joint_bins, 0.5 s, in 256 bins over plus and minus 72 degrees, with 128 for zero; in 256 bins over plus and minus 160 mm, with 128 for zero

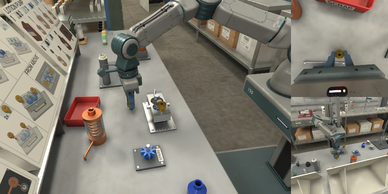R joints 37 69 67 77 -63 74 -157, 674 -36 833, 0 -1 -100, 15 -99 1, 28. Torso joints 462. Base. Camera 681 594 1296, -8 -81 -57, -99 13 -4

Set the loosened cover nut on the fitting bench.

128 128 128 129 127 127 129 107 128 128 128 128
